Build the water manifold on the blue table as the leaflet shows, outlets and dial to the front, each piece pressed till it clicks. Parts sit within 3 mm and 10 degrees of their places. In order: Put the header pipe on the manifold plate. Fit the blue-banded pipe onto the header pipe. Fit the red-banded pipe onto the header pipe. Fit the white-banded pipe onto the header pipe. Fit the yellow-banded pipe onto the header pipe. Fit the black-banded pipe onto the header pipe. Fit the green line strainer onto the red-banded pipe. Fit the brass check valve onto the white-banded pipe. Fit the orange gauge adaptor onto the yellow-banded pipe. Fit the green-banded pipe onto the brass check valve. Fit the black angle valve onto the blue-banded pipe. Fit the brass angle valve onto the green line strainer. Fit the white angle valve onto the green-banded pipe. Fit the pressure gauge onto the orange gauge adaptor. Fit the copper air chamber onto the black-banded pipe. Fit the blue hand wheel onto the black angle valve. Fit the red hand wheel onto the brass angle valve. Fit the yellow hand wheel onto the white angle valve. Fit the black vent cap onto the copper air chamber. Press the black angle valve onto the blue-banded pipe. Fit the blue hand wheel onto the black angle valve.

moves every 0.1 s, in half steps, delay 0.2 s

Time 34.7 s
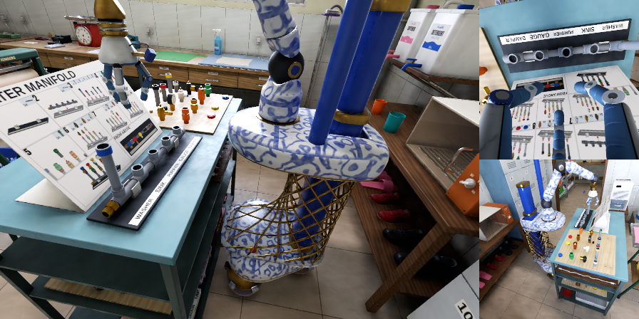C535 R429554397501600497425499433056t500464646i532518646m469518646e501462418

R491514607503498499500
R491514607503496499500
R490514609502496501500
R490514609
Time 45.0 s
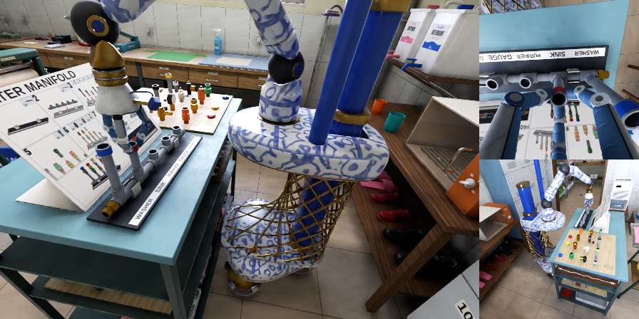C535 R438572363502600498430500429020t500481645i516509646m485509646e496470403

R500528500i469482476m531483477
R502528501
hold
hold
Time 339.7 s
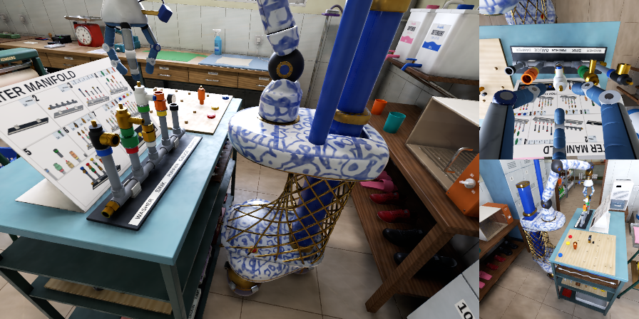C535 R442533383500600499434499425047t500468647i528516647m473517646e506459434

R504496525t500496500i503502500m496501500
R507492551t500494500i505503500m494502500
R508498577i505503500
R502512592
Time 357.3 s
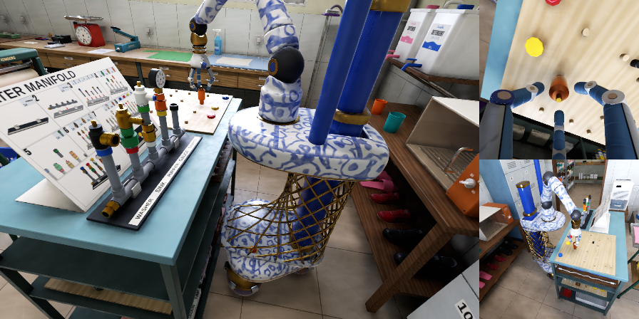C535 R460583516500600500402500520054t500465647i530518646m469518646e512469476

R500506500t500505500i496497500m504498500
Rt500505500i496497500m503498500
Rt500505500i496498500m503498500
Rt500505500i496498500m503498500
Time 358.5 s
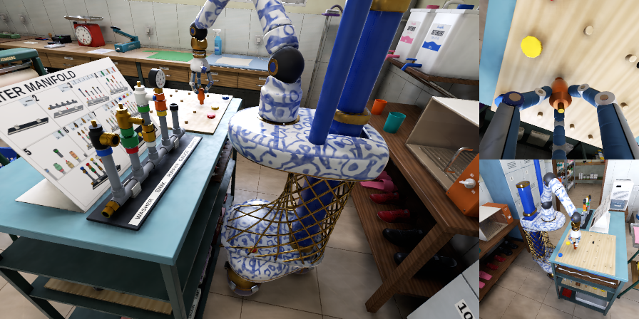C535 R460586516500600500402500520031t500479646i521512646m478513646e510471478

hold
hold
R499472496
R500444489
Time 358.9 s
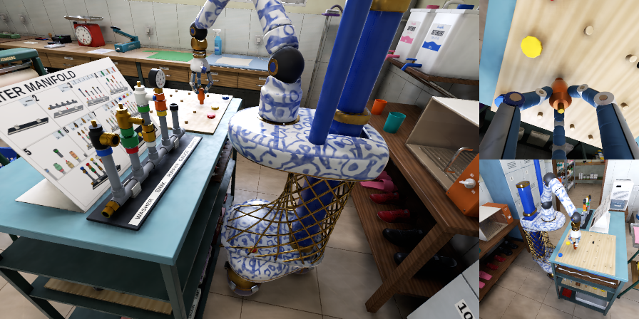C535 R460586516500600500402500520029t500480646i520512646m479513646e510471478

R497432461500502500500
R493430431t500516493i480488490m519489490
R491438414t500518491i478487487m522487488
R492448405t500520490i475485485m524486486
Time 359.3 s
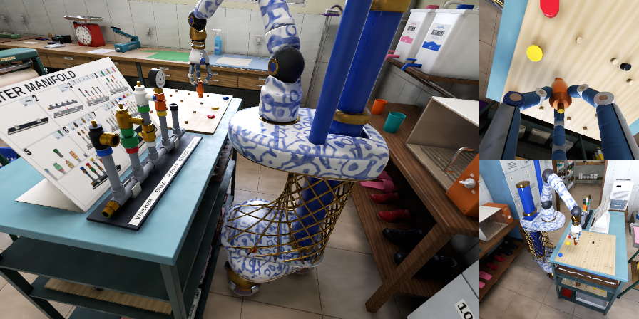C535 R459575510500600501402499521029t500480646i520512646m479513646e513466472

R491454401498502499500t500521489i474485484m525485485
R490456398
R491458397498502499500
R490460398
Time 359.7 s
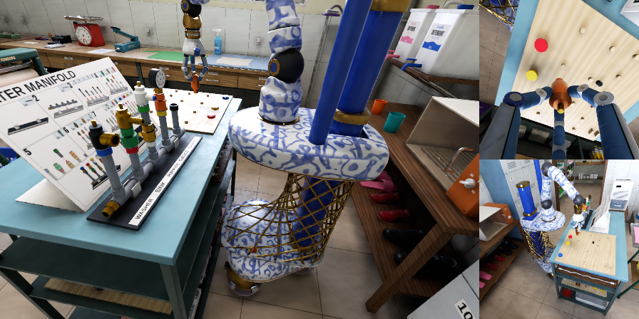C535 R457563489499600501402499522029t500480646i520512646m479512646e518458458

R490460398498502499500
R491460397
R491462397
R490462398498502499500
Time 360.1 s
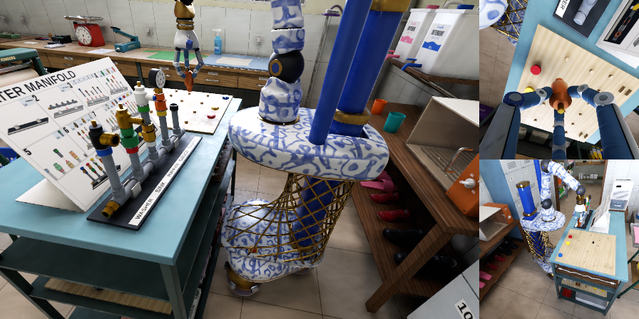C535 R455554467499600501403499523029t500480646i520512646m479512646e523454445

R488462398
R488464398500502500500
R490468398
R490474405
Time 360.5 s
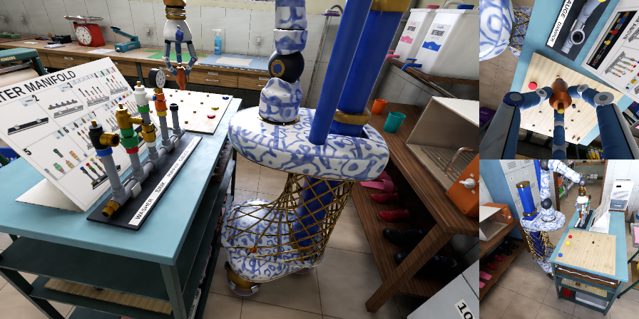C535 R453546445499600501403499524029t500480646i520512646m479512646e528452437

R491490420498500499500
R494506436
R495518460
R498522482
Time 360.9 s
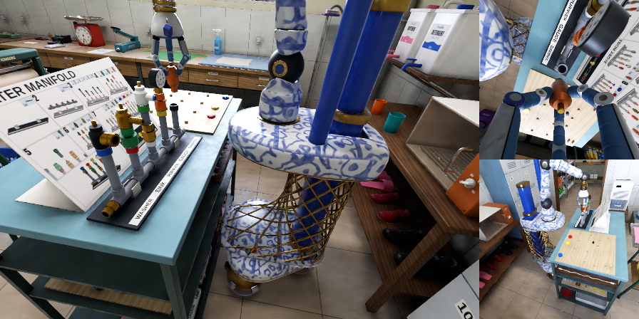C535 R451543426500600501403500525029t500480646i520512646m479512646e528452434

R499516496
hold
hold
hold
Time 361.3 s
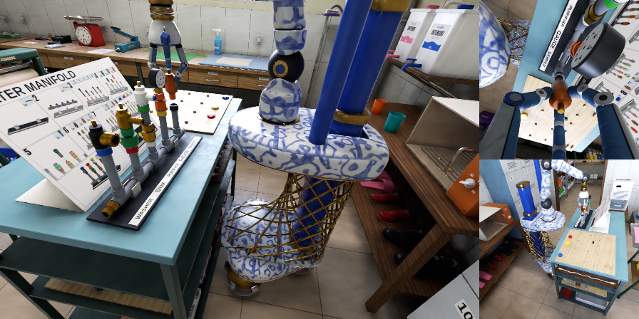C535 R451546422500600501403500525029t500480646i520512646m479512646e525453435

hold
R504508501501502503500t500520490i475484485m526486485
R506518500502502505500
R504520499
R500520500501500503500
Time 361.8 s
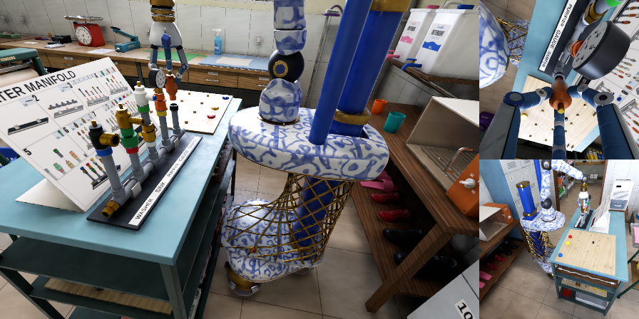C535 R451548422499600501403498525029t500480646i520512646m479513646e525453434

R500520500
R500516500
R500508500
hold
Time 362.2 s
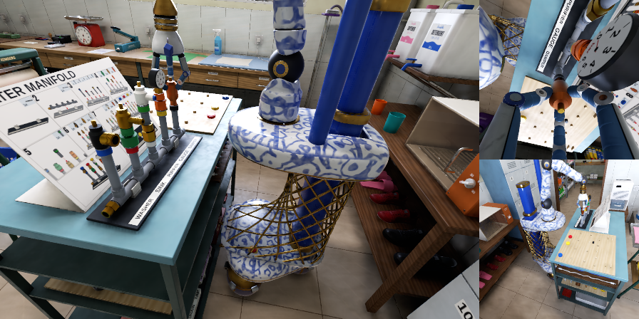C535 R451552422497600502403496526029t500480646i520512646m479513646e525453434

hold
R500508500t500523488i471483481m529483481
R500516500t500525486i468482478m531482478
R500520500t500526486m532481478e487504512
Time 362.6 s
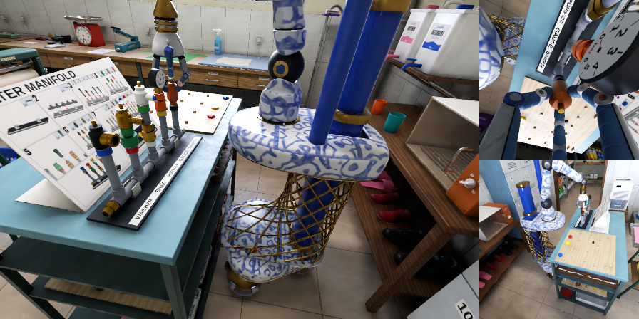C535 R451553422497600502403496526029t500480646i520512646m479513646e524453435

R502518501
R502524501
R500528500501500498500t500526485i468481478m531482479
hold
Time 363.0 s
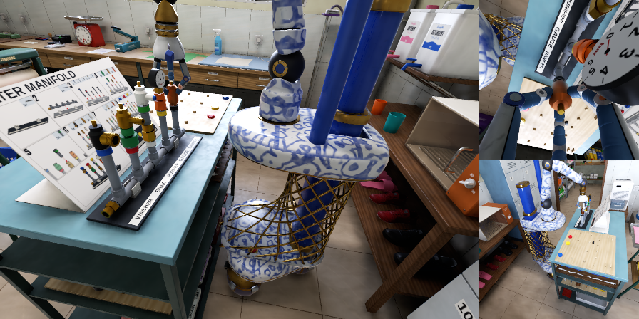C535 R451555422496600502403496526028t500481646i520512645m479513645e522453436

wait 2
R500518500
R502512501
R502508501
R502506501
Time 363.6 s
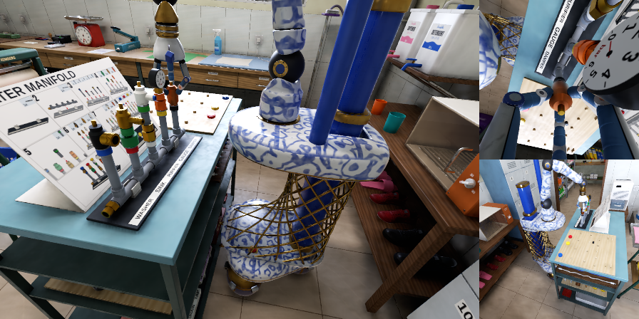C535 R451556422496600502403496525028t500481645i519512645m479513645e522453436

R500506500
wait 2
R502502501t500522488i472483482m527483484
R502498501t500520490i475485485m525485486
R500498500t500518491i476486487m523486488
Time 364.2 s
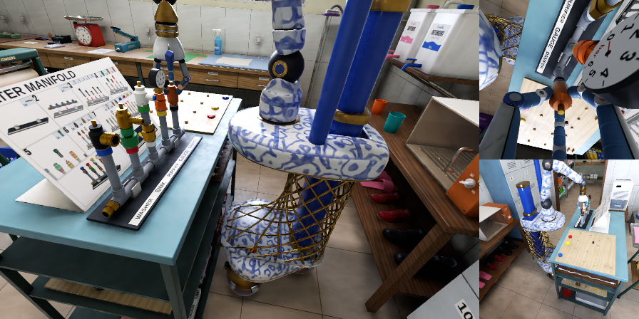C535 R451556422497600502403496525028t500481645i520512645m479513645e522453436

R500496500t500517492i478487488m521487489
Ri479487489m520488490
Rt500516492i480488489
Rt500516493i480488490m519489491
hold
Rt500512495i485491493m514491494
R502500501t500504498i495497498m505497498
Rt500499500i501500500m499500500
Rt500499500i501500500
R500494500t500498500i501500500m499501500
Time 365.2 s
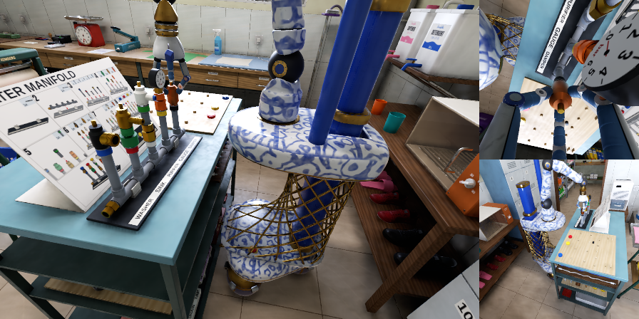C535 R451555422497600502403497525031t500479646i521513646m478514646e523453436

R499472504t500498500i501501500m498501500
R498452512t500493500i504503500m495503500
R496456541t500487500i510506500m490505500
R494474574t500485500i512506500m488506500
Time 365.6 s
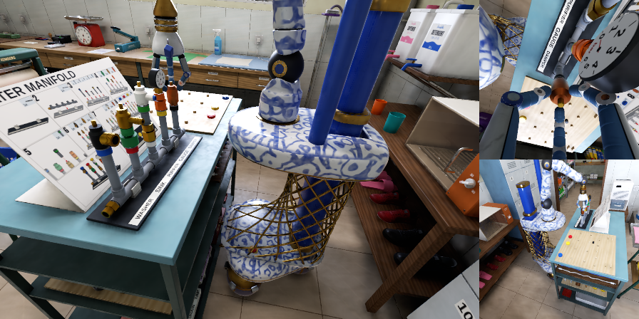C535 R451551422497600502403497525036t500477646i523514646m476515646e524453435

R504500595t500489500m492504500
R519522601501498498500m497501500
R529534600
R531540601500498500500
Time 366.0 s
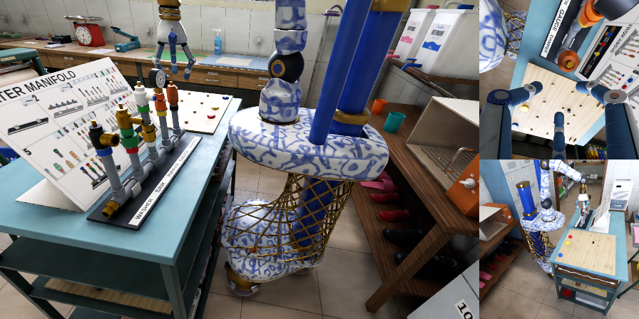C535 R452548439497600502403497525063t500461646i534520647m465520646e528452435

R535540598
R536542598
R537542597501500498500
R537542597501498498500
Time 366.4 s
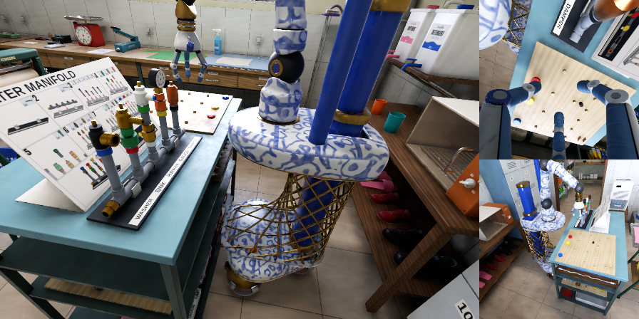C535 R459556460497600501403497524064t500460646i535520647m465520646e528452439

R538544595
R538544595
R535542596501498498500
R535542596e491520565
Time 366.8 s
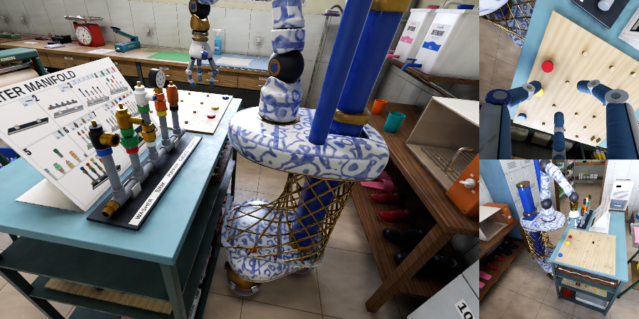C535 R467566481498600500403498523064t500460646i535520647m465520646e525454447

R535544598
R535542598
R533542595500498500500
R533544597
